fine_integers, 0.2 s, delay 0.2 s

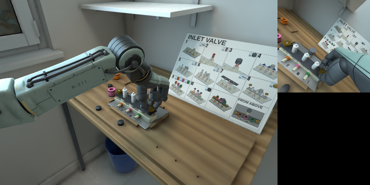R 315 -440 91, 1 -1 -100, 68 -74 1, 16, tips 19 38 149, 31 73 150, 8 74 149, -13 49 72. Base. Camera -176 -351 448, 85 -8 -52, -11 -99 -2
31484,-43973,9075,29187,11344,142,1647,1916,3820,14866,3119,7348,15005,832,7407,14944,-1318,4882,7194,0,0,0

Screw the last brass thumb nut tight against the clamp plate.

31488,-43997,9131,30874,4593,40,131,2098,4916,14522,3003,6694,14809,823,6903,14760,-1321,5045,6796,-11,1,-5
